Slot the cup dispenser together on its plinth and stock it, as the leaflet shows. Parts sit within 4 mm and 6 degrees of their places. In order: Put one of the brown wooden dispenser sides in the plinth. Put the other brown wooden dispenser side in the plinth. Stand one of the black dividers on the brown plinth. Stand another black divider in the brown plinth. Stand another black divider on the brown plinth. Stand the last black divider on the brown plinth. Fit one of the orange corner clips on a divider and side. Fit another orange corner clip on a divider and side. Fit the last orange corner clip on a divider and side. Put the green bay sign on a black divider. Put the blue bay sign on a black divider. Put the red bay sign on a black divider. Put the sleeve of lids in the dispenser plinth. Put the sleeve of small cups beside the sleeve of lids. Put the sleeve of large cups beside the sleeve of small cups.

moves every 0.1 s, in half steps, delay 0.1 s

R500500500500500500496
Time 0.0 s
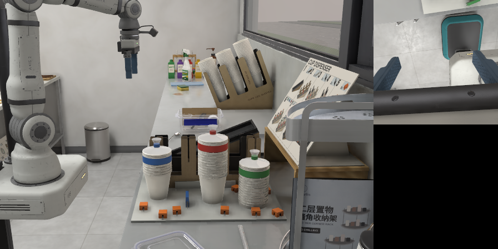C516 R449559626500600500494500400110e380488564

R507504494
R519510486500500500491
R536516478
R547522470500500500490
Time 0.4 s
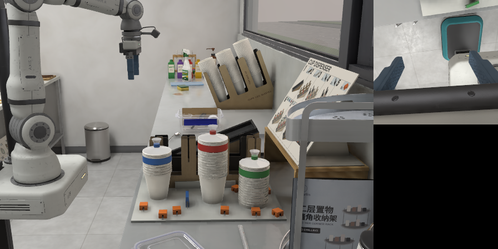C516 R452560624500600500494500400099e381488564

R559528463500498500500
R572534454500498500489
R579538448
R581540448500498498489
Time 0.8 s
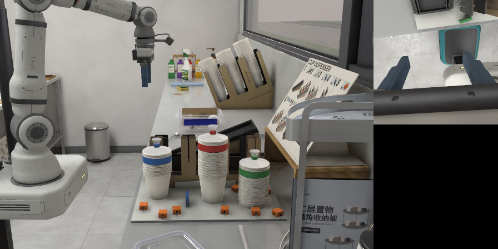C516 R465567615499600501495500400080e387489567

R581538448
R580538446498498498488
R582540445
R581540448500500500488
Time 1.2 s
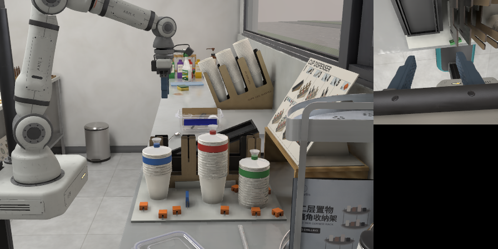C516 R482575604500600500497500400059e398490570

R581538448
R581538448500498498489
R581538448
R581538448500498498489
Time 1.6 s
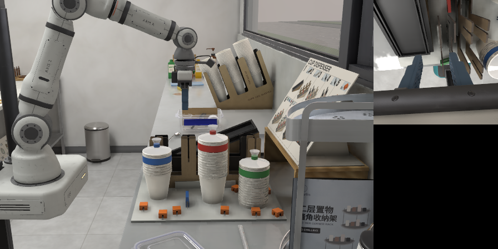C516 R499583592500600500497500400039e412495571

R580538446
R580538446500498498492
R572536452
R561530460498500500496
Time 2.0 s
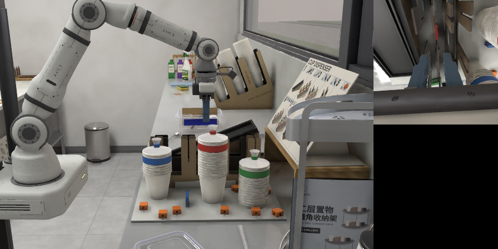C516 R516591581500600500499500400022e427501569

R549524469498500500500
R540518475
R525510484
R509504494
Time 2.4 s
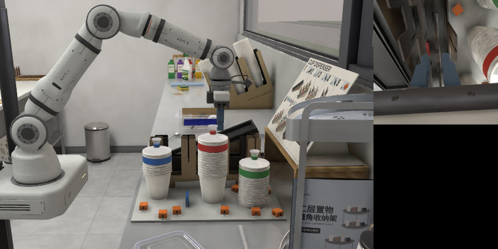C516 R526596575499600500499500400018e438508568

hold
hold
R500500500
R500508500
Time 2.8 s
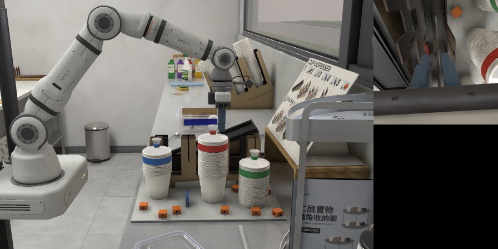C516 R527597574500600500499500400018e439509567

R500518500
R500532500
R500542500502500498500
R500548500
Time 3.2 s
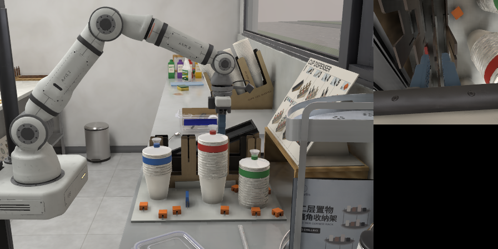C516 R527602574500600500499500400018e440510567

R498548500
R500538500
R500524500
R500510500
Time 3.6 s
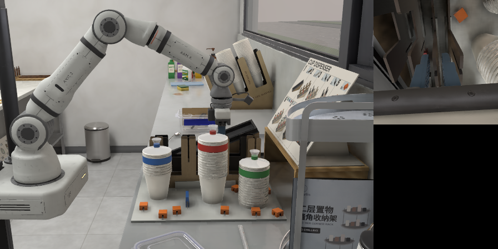C516 R527611574501600500499500400018e442512567

R498504500
hold
R500500500500498500482
R500498500
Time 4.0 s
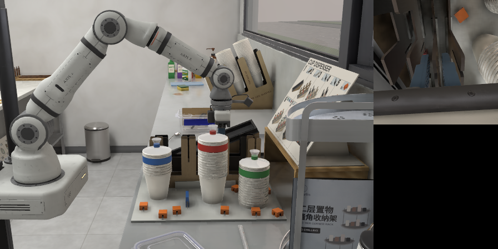C516 R527612574501600500499500400018e443512568

R500498500500500500500
hold
R500500500
hold
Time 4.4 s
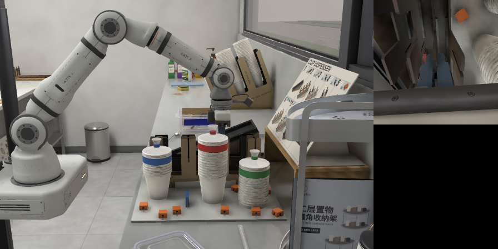C516 R527612574501600500499500400004e443512568

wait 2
R500488500
R500472500
R498450500
R498434500
R498416500
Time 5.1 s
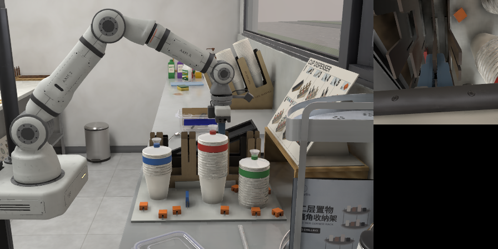C516 R527606574501600500499500400004e441511567

R500404500
R498394500
R498392498
R498390500
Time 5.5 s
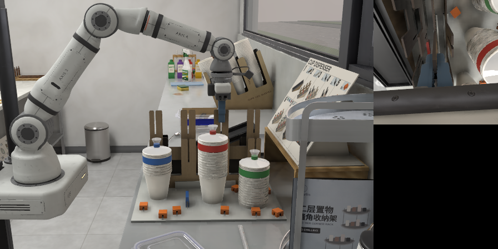C516 R527587574501600500499500400004e436507567

R499394504
R495402526499500496500
R490414549500500492500
R484440577499500488500
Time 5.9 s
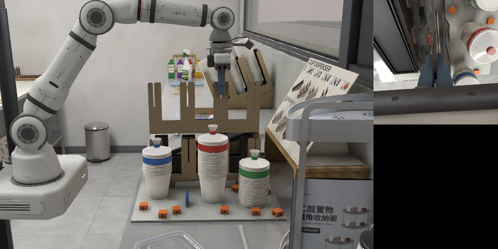C516 R526565576502600500499500400004e433505567

R483470594499500486500
R483498602501500485500
R481516602501500485500
R482534598501500485500
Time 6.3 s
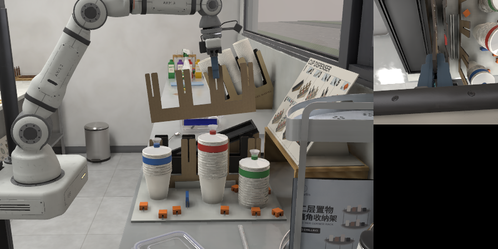C516 R523557595512599500499500400004e426501574

R483548594501500485500
R486558587501500487500
R485564581499498488500
R485564575500498490500
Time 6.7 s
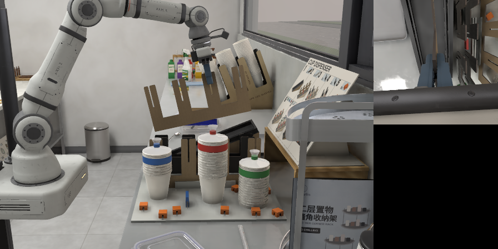C516 R520566615523597500499500400004e421500580

R488556568500500492500
R492540549501500494500
R494524530501500496500
R497510513
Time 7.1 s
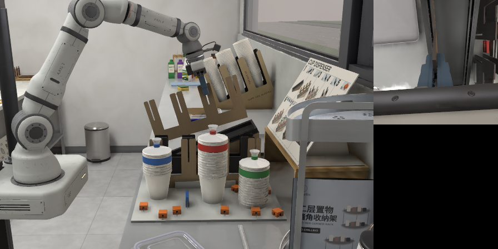C516 R518578629529596499499500400004e421501586

hold
hold
hold
hold
hold
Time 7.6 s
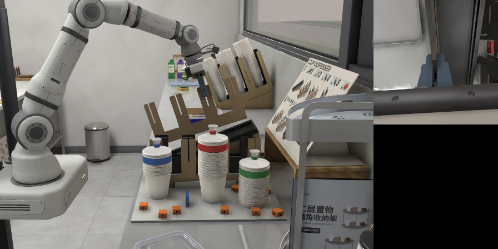C516 R517580631530595500499500400004e421501586

R502506500
R505512497
R507516496
R506514499
R502508502
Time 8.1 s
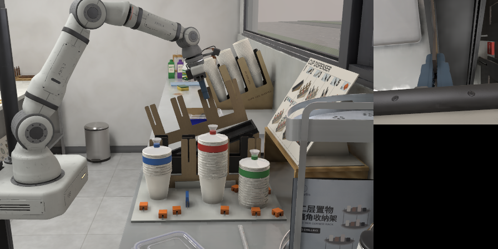C516 R518582630530595500499500400004e422502587

R501504504
R501504506
hold
R501504506
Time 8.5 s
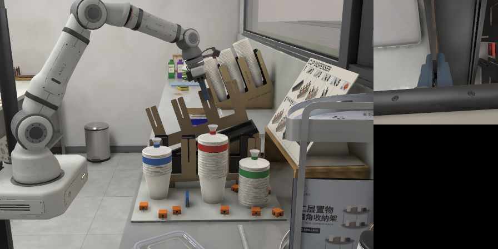C516 R519583631531595499499500400004e422502587

hold
R502506502
R502504498
hold
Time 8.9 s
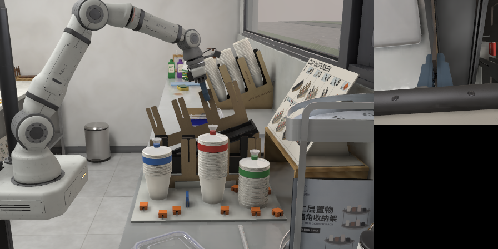C516 R519584631530595499499499400004e423503588

hold
hold
R504500501500500498500
R510502500
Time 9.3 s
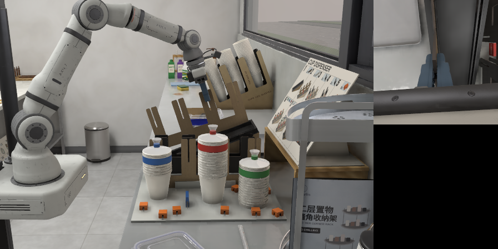C516 R519584631530595500499500400004e423503587

R508506500500500498500
R502508500499500496500
R498508500501500494500
R498506498501500494500
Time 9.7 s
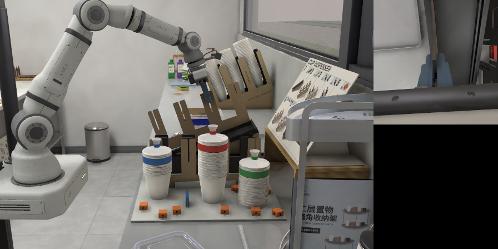C516 R520586631532595499499499400004e424503588

R498508500501500494500
R498510500
R500510500499500496500
R500510500
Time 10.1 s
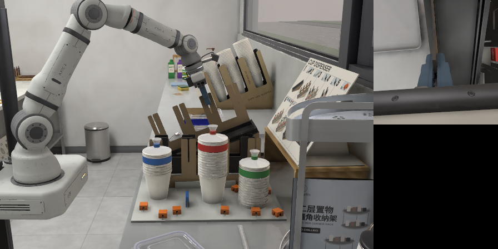C516 R520588631536593499499500400004e422502588

hold
R502504500500500500500
hold
hold
R502504500500500500514
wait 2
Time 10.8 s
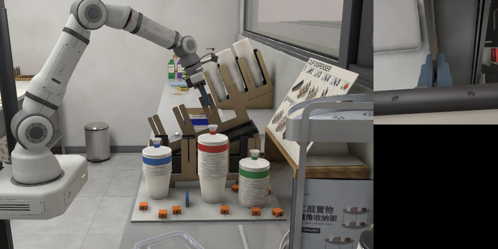C516 R520588631537593499499499400004e422502588

hold
hold
hold
hold
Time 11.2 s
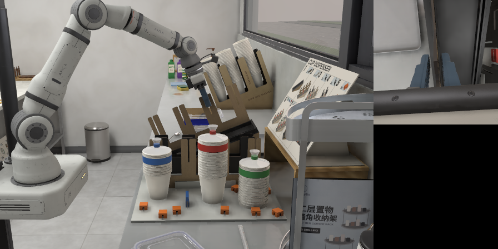C516 R520589631537593499499499400018e422502588

R496488499
R488472501
R478446501
R472432494500500502500
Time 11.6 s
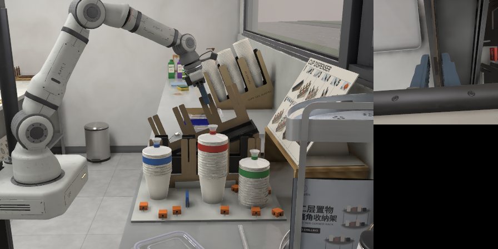C516 R518585631537593499499499400018e421501587

R483452461499500506500
R499486427501500512500
R514516405501500516500
R519530400500500518500
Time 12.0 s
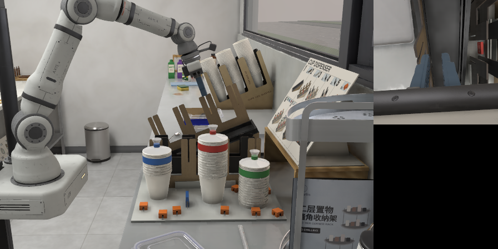C516 R516577621532595500499500400018e416498582

R519536400500500518500
R519538400499500516500
R521536397499500516500
R519536400499500516500
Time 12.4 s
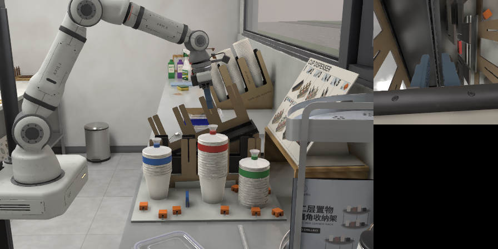C516 R520585599519598500499500400018e422499576

R519536400499500516500
R520534402499500516500
R519530408499500516500
R517528419499500515500
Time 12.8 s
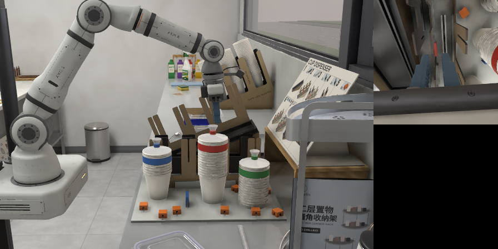C516 R524592578507600500499500400018e431504569

R512522440500500510500
R506514462499500506500
R502506481
hold
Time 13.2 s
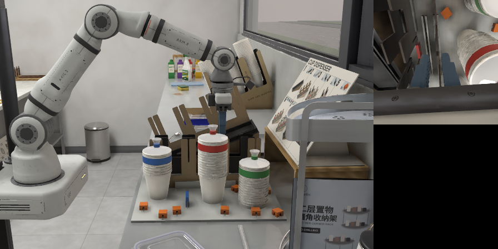C516 R526597567500600500499500400018e438508564

hold
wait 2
R500508500
R500518500
R500532500
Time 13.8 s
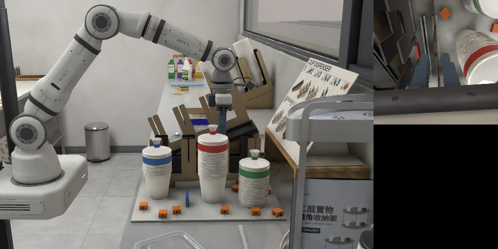C516 R526597566500600500499500400018e438508564

R500542500
R500548500
R500548502
R500538502
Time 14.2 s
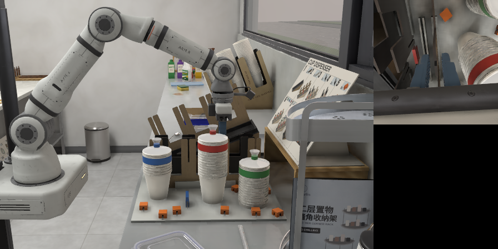C516 R526605566500600500499500400018e441510564

R500524500
R500510498
hold
R500500500
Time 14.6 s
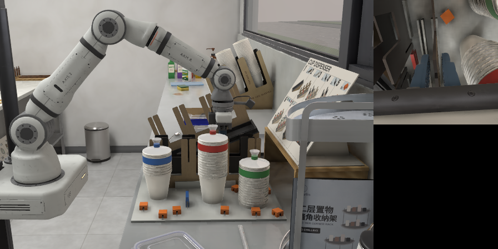C516 R527611566500600500499500400018e443512564

R500500502500500498482
hold
hold
hold
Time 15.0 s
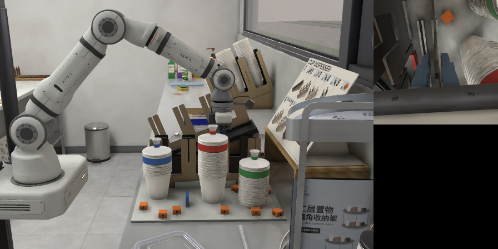C516 R527611567501600500499500400012e442512564

hold
hold
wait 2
R500488500
R500474500
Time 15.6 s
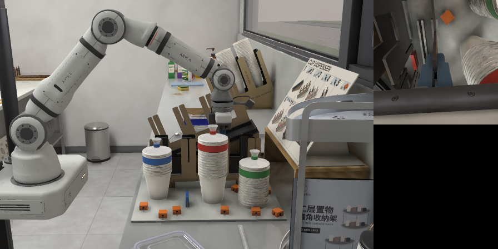C516 R527611567501600500499500400004e442512564

R498454498
R498438498
R498420500
R497410505
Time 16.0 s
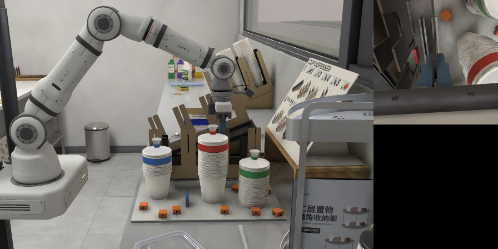C516 R526601566501600500499500400004e439509564

R493402514
R488400521502500498500
R482404532501500494500
R477410544500500492500
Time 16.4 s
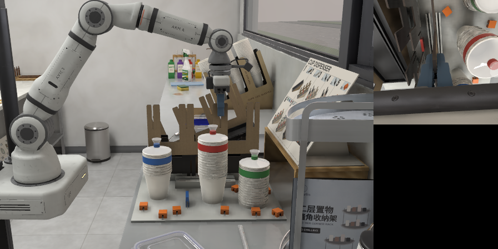C516 R525580570502600500499500400004e433505565

R471416555500500492500
R468422560500502492500
R464436569500500490500
R460452578499500488500
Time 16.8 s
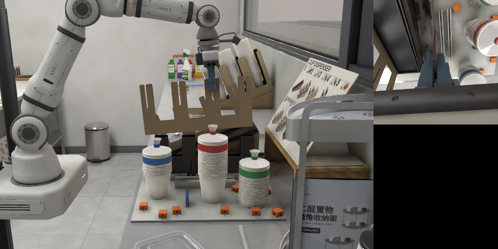C516 R519563582509600500499500400004e423499568

R457478587499500488500
R461504586501500485500
R482540569501500484500
R504568548501500484500
